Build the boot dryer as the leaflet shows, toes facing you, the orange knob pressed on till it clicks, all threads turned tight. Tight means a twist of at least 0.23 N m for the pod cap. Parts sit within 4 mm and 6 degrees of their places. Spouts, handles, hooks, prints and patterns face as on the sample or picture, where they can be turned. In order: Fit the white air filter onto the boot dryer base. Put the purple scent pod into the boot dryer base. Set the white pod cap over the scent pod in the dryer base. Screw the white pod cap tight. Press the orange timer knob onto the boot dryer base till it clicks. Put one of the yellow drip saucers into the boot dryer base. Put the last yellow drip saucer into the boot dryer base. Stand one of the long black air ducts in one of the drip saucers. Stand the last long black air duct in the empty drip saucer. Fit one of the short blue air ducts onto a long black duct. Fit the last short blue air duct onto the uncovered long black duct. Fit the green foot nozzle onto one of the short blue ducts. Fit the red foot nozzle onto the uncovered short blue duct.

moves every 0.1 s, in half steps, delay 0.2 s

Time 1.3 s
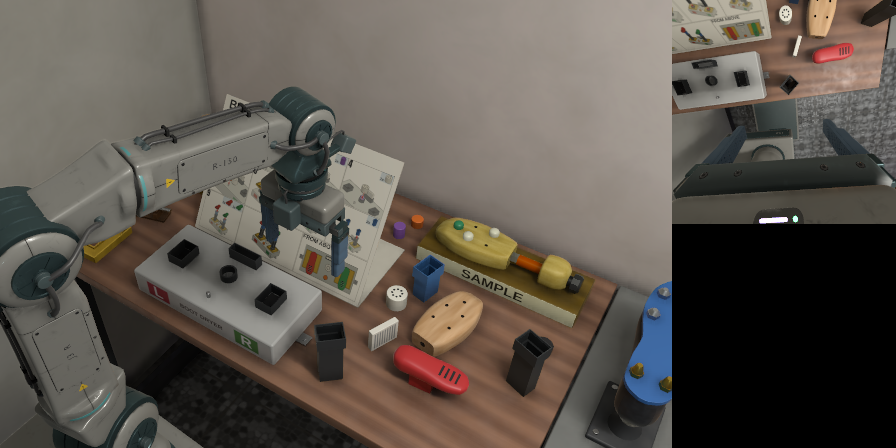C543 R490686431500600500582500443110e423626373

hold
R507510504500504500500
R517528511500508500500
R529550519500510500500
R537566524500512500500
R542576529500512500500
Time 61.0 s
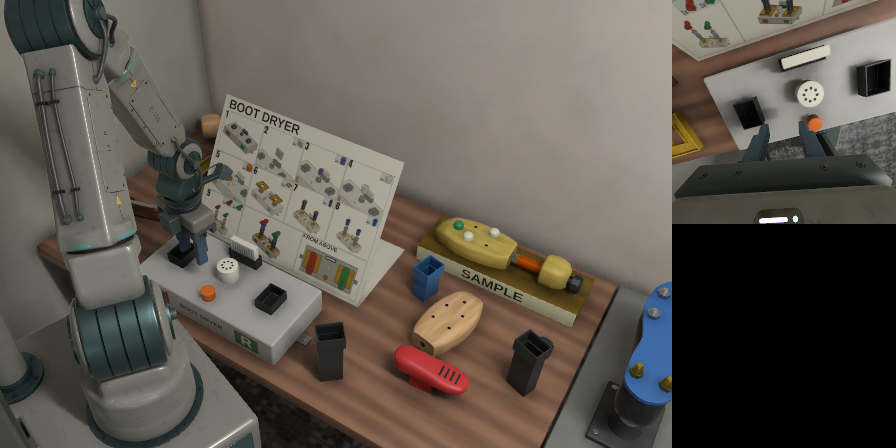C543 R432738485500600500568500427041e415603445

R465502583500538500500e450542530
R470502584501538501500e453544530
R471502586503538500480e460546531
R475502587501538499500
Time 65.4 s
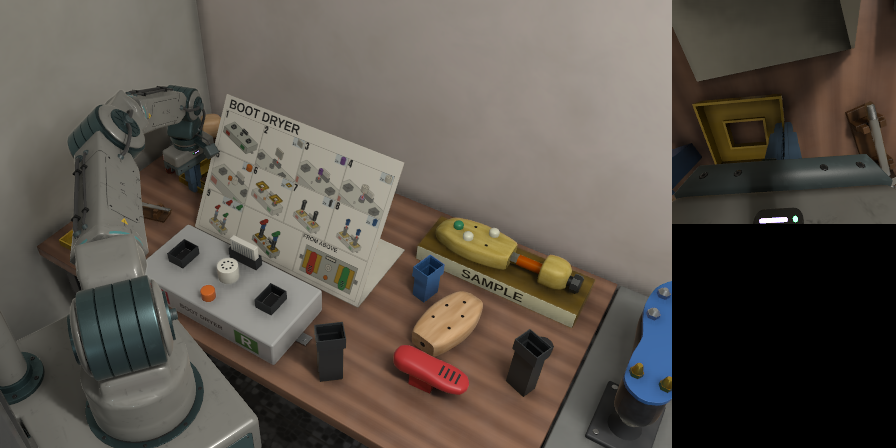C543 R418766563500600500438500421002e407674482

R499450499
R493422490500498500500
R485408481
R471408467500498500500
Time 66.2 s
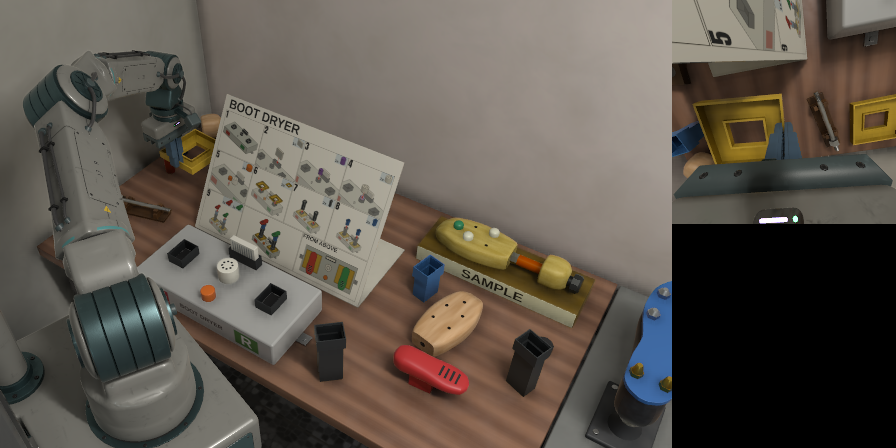C543 R411740554499600500440500420002e398652475

R459468406500496500500
R473478400
R483486396499498499500
R496494394499498499500
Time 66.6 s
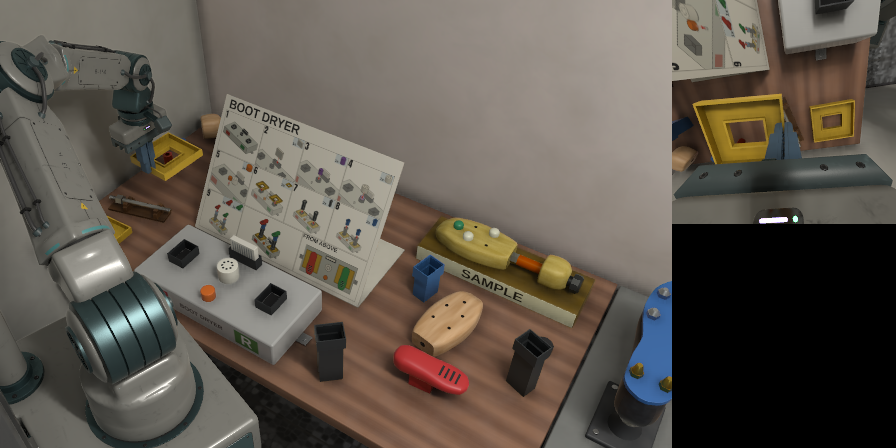C543 R401731532499600501442500418002e385630456

R507500394499498499500e490446438
R523506395499498499500e499450446
R533510399500498500500e512452456
R547512404500496500500e523456467
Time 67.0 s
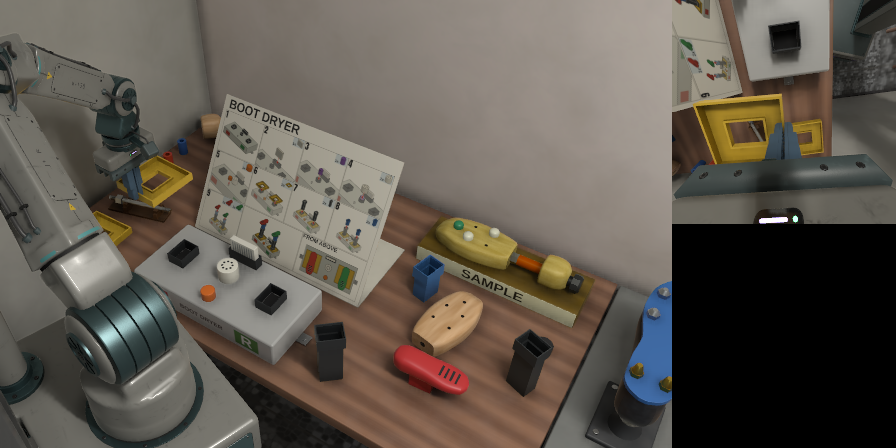C543 R402731509500600500443500418002e383618443

R554514408
R556520418499498499500
R552528431499498499500
R537534455497496500500
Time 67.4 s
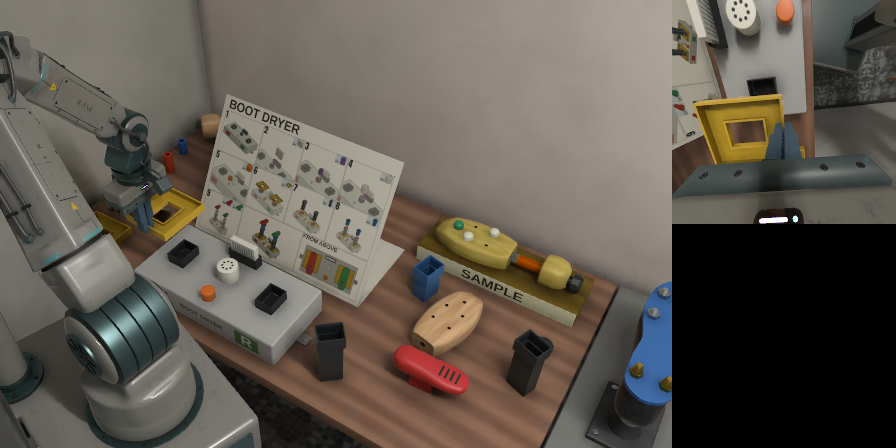C543 R413734489500600501445501416002e389609437

R522534477
R510522490
hold
R500500500
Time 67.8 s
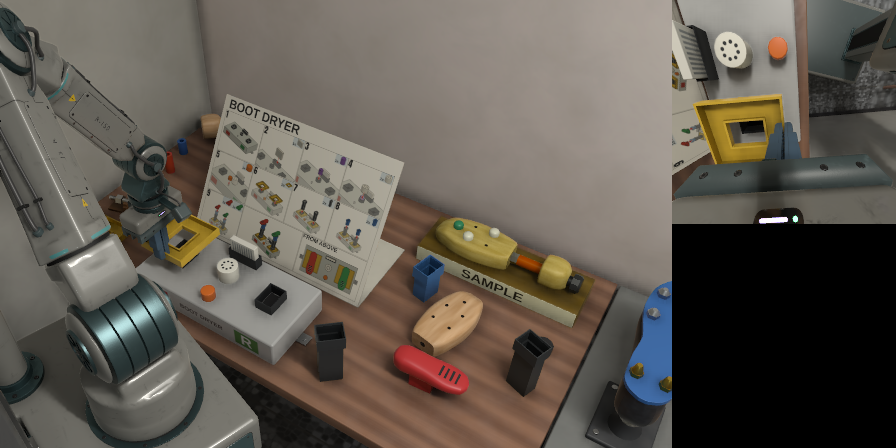C543 R419741483500600500447500415002e394609441

hold
hold
hold
R501506499503500500500
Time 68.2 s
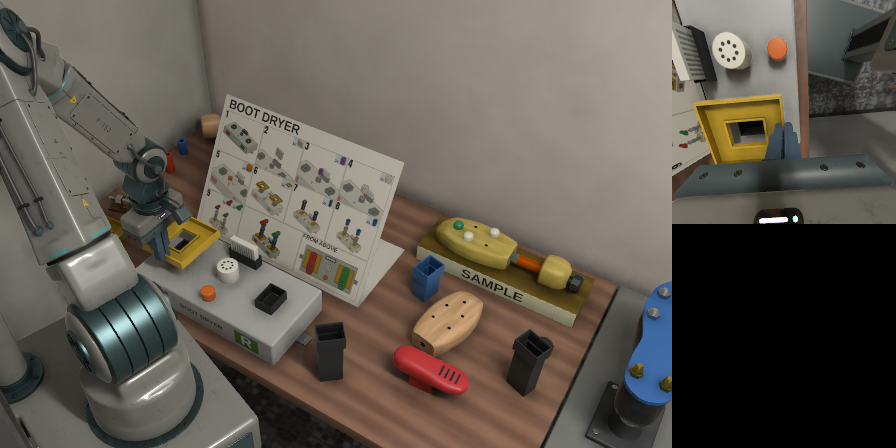C543 R419741483500600500447500415002e394609441

R501512496
R501516496
R500518497
R500516500
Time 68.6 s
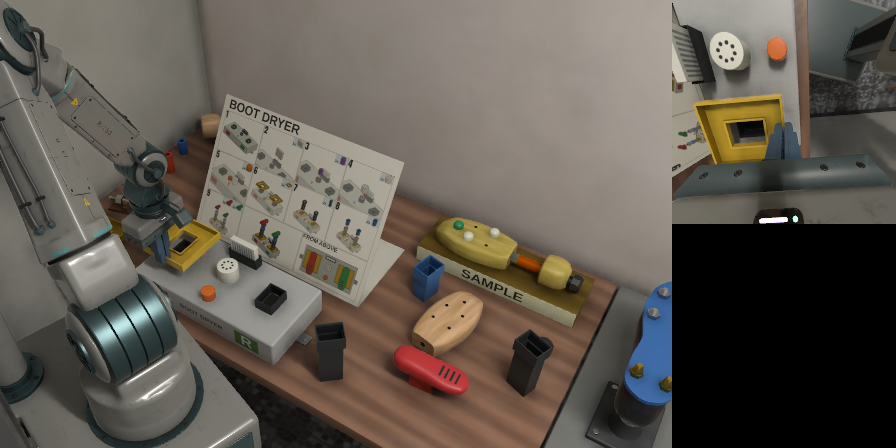C543 R419743482500600501447501415002e394609442

R500514500
R500512500
R500512500
R500514500
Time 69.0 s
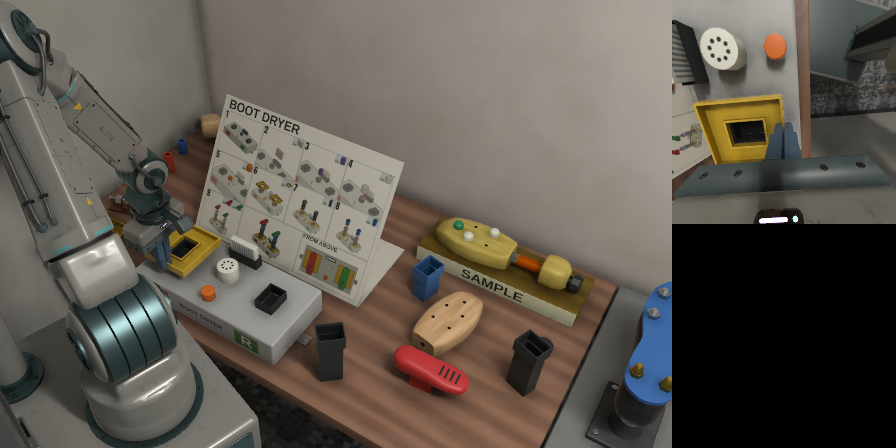C543 R419747482500600501447501415002e395612446

R501516499
R501516499
R500514500
R500510500
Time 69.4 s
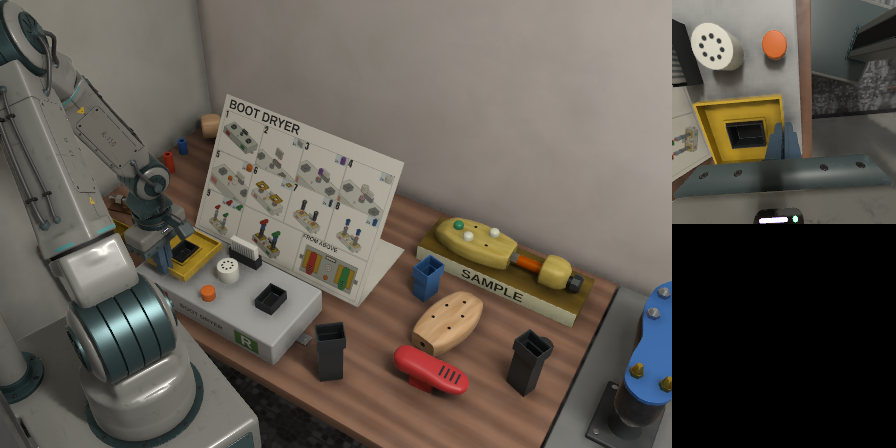C543 R419750482500600501447500415002e396613448

R499506499
R500504500
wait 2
R500502500500500500516
R500500500
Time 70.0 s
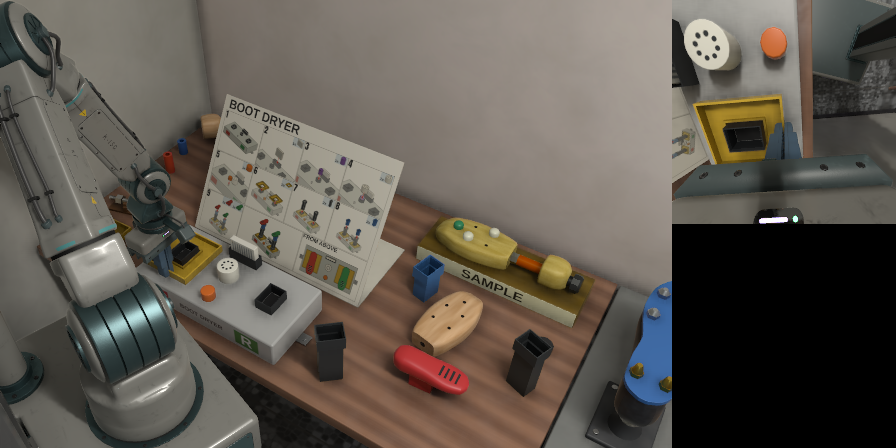C543 R419751482500600501447501415002e396614449

hold
hold
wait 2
R500482500500494500500e494490483
R499464501500486500500e492480470
